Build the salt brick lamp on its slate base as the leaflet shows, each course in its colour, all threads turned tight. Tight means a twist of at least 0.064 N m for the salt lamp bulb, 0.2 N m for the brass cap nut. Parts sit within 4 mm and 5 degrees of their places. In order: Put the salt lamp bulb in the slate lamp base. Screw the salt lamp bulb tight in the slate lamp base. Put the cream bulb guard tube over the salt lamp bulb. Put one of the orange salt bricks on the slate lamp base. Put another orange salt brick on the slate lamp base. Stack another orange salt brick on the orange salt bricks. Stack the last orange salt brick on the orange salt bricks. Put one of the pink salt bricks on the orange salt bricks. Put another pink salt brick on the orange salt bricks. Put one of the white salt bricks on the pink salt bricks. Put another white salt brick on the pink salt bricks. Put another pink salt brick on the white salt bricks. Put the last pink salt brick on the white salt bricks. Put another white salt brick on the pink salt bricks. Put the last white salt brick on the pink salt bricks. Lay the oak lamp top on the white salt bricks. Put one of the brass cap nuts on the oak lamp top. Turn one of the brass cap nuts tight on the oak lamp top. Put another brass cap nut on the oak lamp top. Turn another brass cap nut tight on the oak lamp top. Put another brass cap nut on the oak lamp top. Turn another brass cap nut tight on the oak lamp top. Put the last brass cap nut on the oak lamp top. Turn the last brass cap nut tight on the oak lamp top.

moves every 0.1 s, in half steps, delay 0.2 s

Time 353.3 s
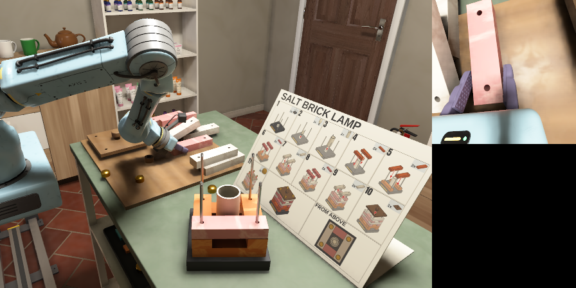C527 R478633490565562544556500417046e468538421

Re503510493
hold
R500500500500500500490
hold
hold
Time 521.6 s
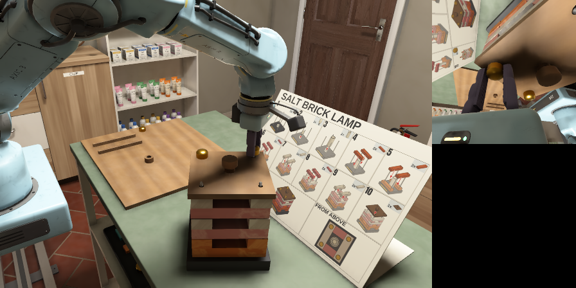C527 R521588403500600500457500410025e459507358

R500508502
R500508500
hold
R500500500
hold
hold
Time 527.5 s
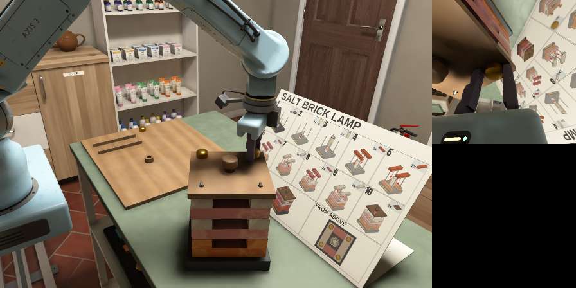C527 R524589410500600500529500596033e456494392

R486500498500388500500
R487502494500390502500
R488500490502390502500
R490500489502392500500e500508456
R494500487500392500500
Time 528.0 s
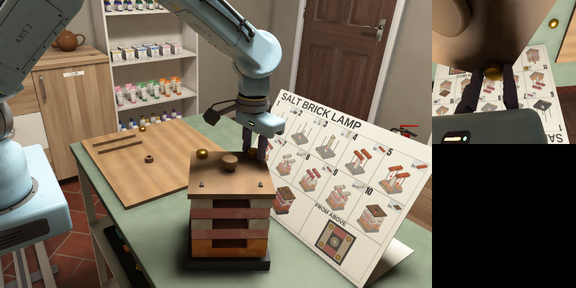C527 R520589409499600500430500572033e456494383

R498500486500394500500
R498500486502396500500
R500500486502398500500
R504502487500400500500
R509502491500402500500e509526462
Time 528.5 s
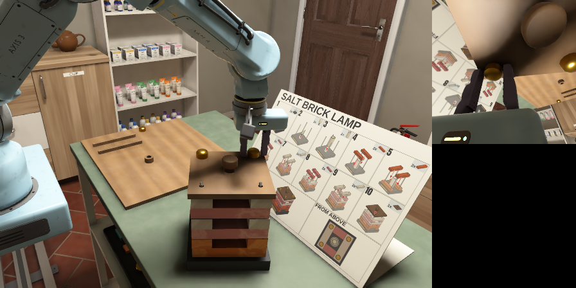C527 R519589405500600500402500479033e456497372

R509500491500402502500e511530460
R511500490500410502500e510524470
R508500497500444500500
R502500500500480500500
hold
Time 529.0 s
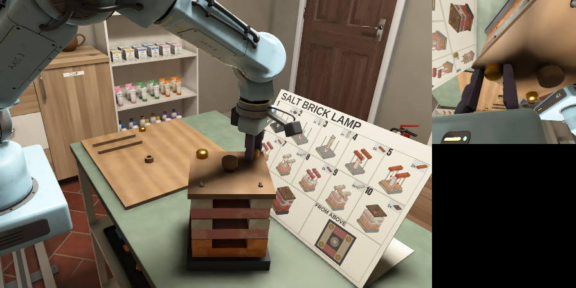C527 R521589403500600500454500411033e458503363

R500500500
R500500500500504500467
R500500502500514500500
R499500506500530500500
R497500507500560500500e492478531
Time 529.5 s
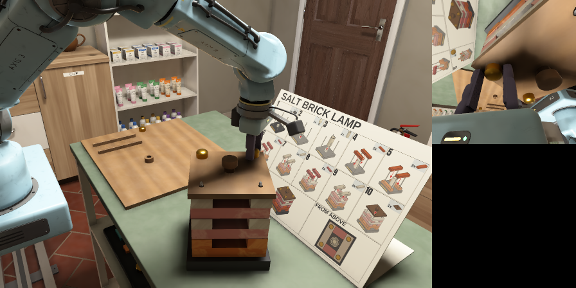C527 R521589403500600500455500411029e458503363

R493500505500588500500
R493500507498600500500
R495500509498604500500
R497500508498604500500
R499500508498604500500
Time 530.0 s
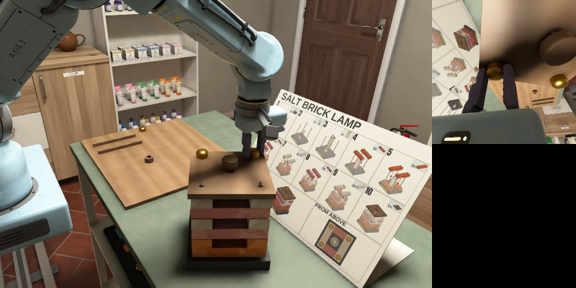C527 R520589405500600500404500471025e456497372

R501500508498604500500
R503500508498606500500
R505500507498606500500e500494530
R507500505498610500500
R509500505498612500500
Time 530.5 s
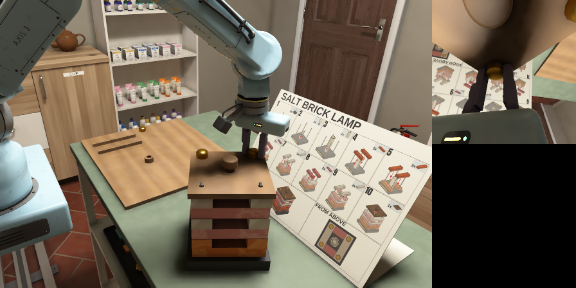C527 R520589408500600501418499557025e456495380

R510500503498614500500
R510500501498614500500
R512500496498614500500
R511500494498614500500e502502530
R509500493498612500500
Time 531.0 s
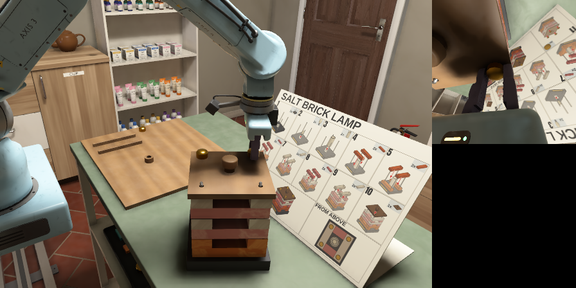C527 R523589409500600501510499599025e456494390

R509498491498612500500
R507498489498612500500
R504498487500614502500
R502498488500614502500
R500498486498612502500e498502529
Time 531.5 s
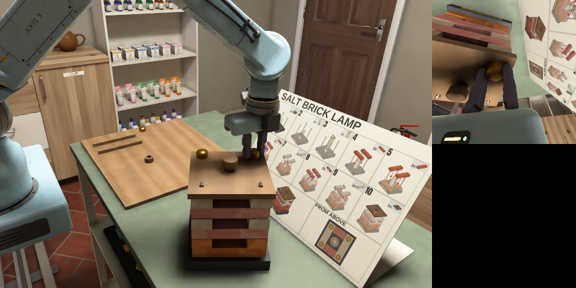C527 R526589407500600500593500538025e456494398

R498498486498612500500e498500527
R496498486500612500500
R494498489500612500500
R492498489498612500500
R491498491498612502500
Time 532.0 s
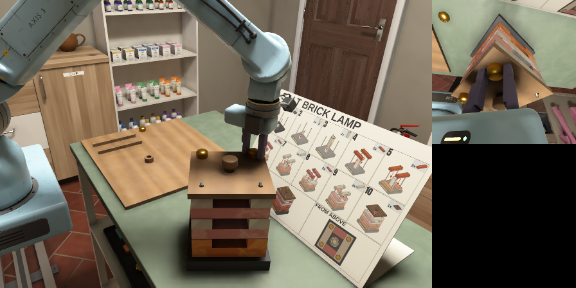C527 R525589404500600501577500436025e456494407

R491498493500594500500
R495498497500550500500
R499498496500514500500
hold
hold
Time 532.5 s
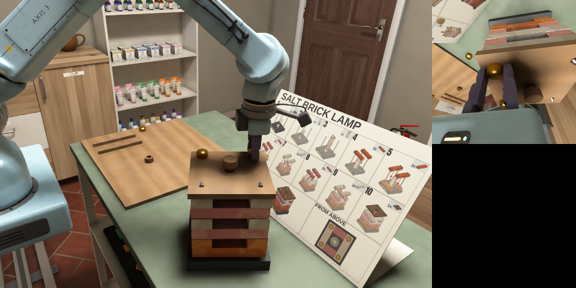C527 R523589403499600500512500401025e454495416

R503498493500488500510
R507498493500470500509
R510500497500436500500e506496469
R511502507500402498500e507496461
R511500508500388498500e507498461
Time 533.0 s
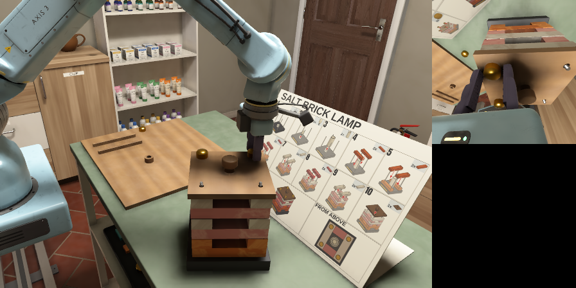C527 R524589402499600500527500404034e455495414

R510500511500386500500
R508500513500386502500
R506500515500388502500
R502500516502388500500
R498500516502386500500
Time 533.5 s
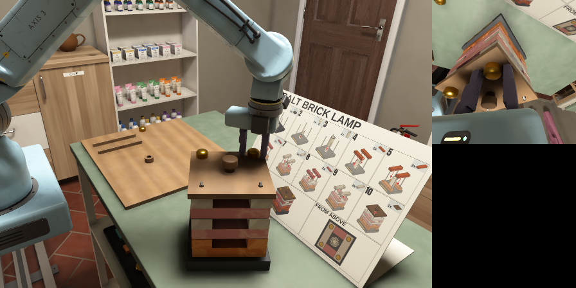C527 R527589405500600500597500476034e456495405

R494500515500386500500
R492502513500386500500
R489500510500386500500e499498464
R487500508500388500500
R485500506500388500500
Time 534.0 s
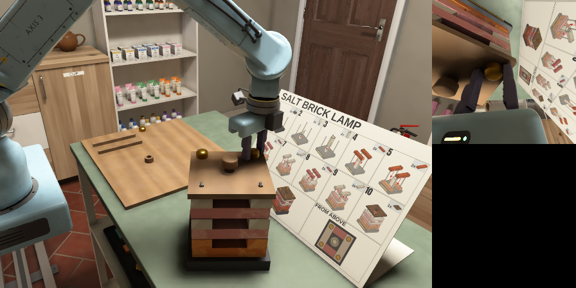C527 R525589409500600500566500575034e457495397

R484500504500388500500
R486500498500388500500
R485500496502386500500
R485500494502390500500e498502458
R489500492500392500500e498504458
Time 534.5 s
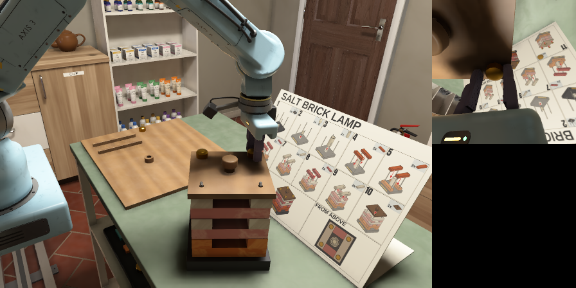C527 R522589410500600500465500594034e456494388

R492500487500392500500
R494500487500392500500
R496500486500396500500
R498502486500398502500
R502502488500398502500
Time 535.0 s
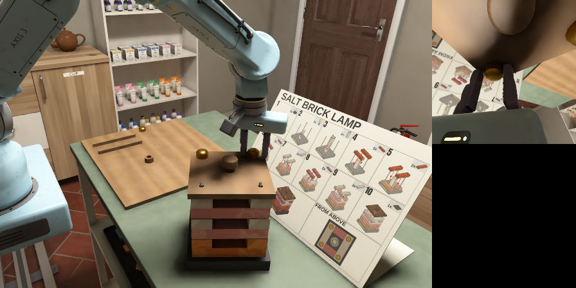C527 R519589407500600500402500517034e455495377

R504500487502396500500e507518461
R507500489502398500500e508524458
R508500489500400500500e511526462
R511500492500410500500
R507500495500448500500
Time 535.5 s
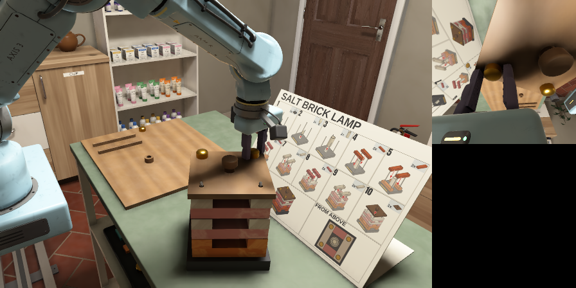C527 R520589403500600500438500422034e457501365

hold
R500500502500498502500
R498500500
hold
R500500500500504500466
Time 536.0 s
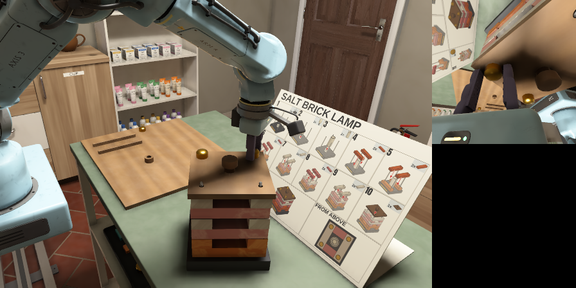C527 R521589402500600500457500409034e458502364

R501500504500516500500
R499500508500534500500
R495500505500564500500e493478533
R493500505500590500500
R493500507498600498500
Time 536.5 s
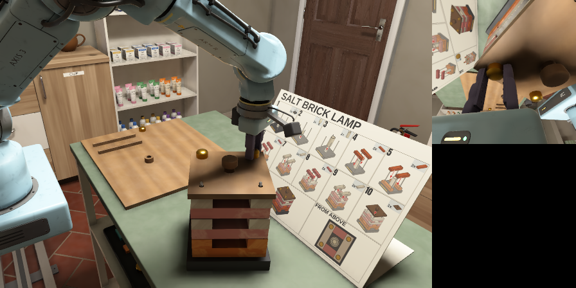C527 R521589404499600500441500420025e458502365

R493500507498602500500
R495500509498606500500
R497500508498606500500
R501500510498608500500e498492531
R503500508498608500500
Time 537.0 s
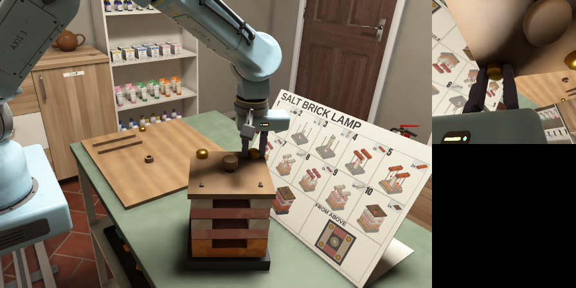C527 R520589406500600500400500503024e456496376

R505500507500608500500
R507500507500610500500
R509500505498614500500
R510500503498614500500
R510500499498612500500
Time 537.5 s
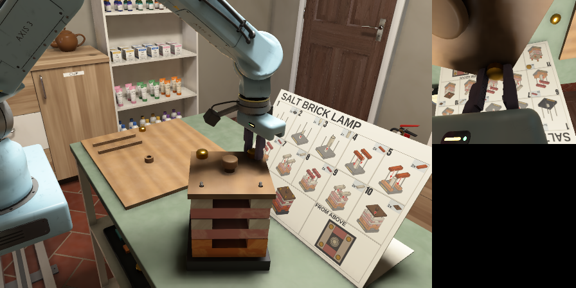C527 R521589409500600501452500588024e455494385

R512500496498612500500
R511500494498614500500e502502528
R509500493498612500500
R508500489498612500500
R507500489498612502500
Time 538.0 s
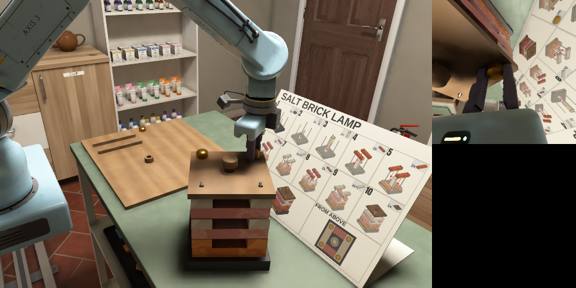C527 R525589409500600500564500577024e456494396

R504500487500614502500
R502500486498612500500
R500500486498612500500
R498500486500612502500
R494500487500612502500e496502527
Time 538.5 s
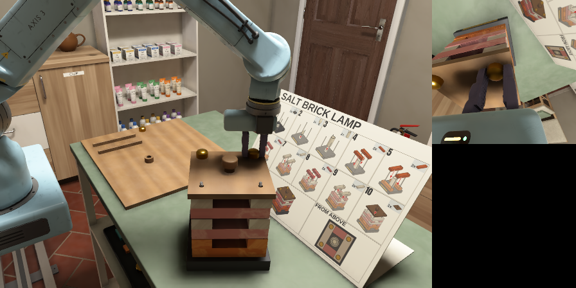C527 R526589406500600500600500491024e456494404

R492500487498612502500e496502529
R490500489498614502500
R489500492500612500500
R491500493500586500500
R495498495500540500500
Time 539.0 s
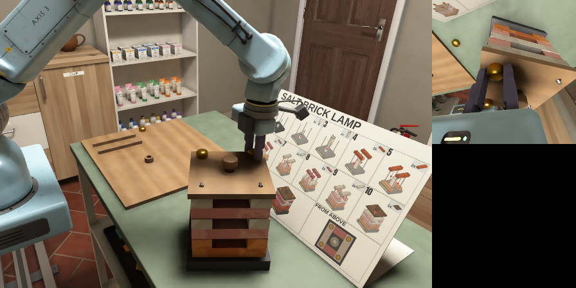C527 R524589404500600500539500408024e455495413

R499498496
hold
hold
R503498493500488500510
R505498491500470500509
R509500495500436500500
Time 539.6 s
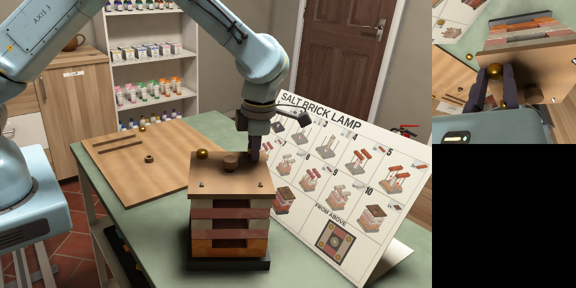C527 R523589403500600500511500401024e454496417

R513502504500402500500
R514500510500388500500
R510498511500388500500e506498459
R506500513500386500500
R504500514502388500500
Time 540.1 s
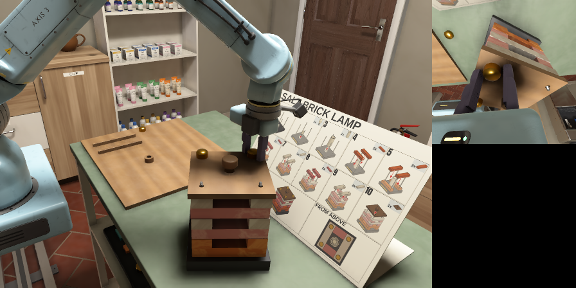C527 R526589403500600500571500430033e456495411

R503500518500388500500
R498500516500388500500
R494502515500386500500
R492502511500388500500
R490500512500388500500
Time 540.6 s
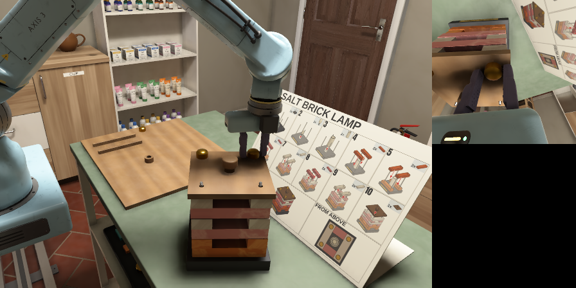C527 R526589407500600500595500530033e457495401

R487498510500388500500e499498464
R487500506500388500500
R484500500500388500500
R484500500500388500500
R485500496500388502500
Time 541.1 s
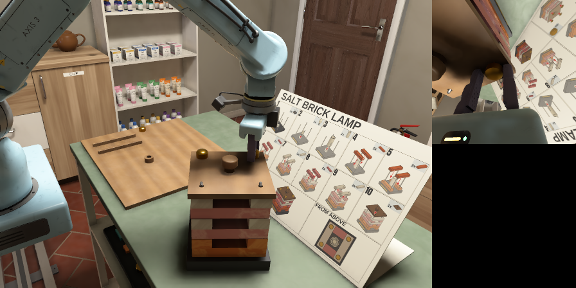C527 R523589410500600500518500598033e456494392

R487500492500388502500
R488500490502388500500
R490500489502388500500e500506456
R494500487500390500500e502508455
R498502486500394500500
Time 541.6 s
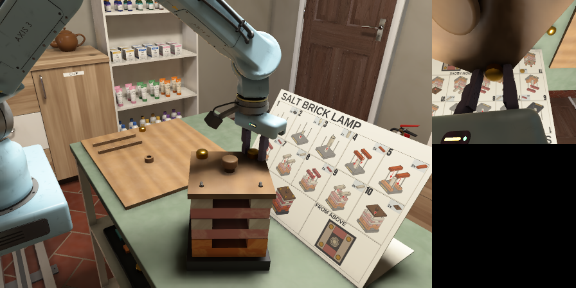C527 R520589408500600500422500563033e455494383

R498502486500398500500
R502500486500398500500
R504500487502396502500
R508500489502398502500
R511500490500400500500e511526462
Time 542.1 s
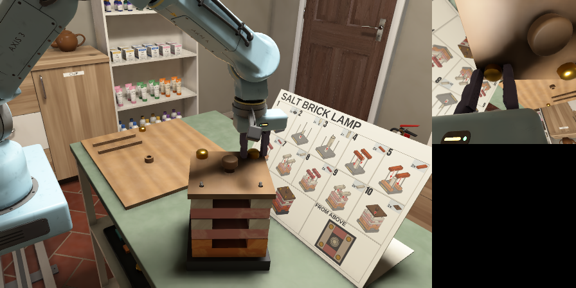C527 R519589405500600500406500467033e456496373

R509500493500416500500e509526466
R505500495500452500500
hold
hold
hold
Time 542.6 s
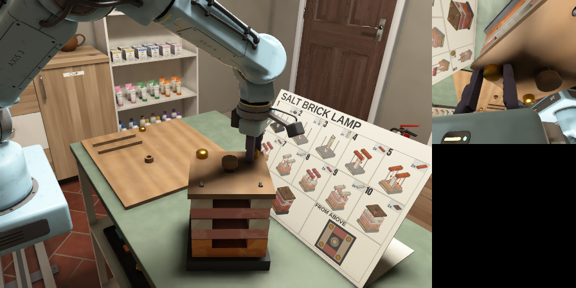C527 R521589402500600500457500410033e457502365

R501500504500514500467
R499500506500532500500
R497500508500562500500e495480533
R493500505500588500500
R493500507500600500500
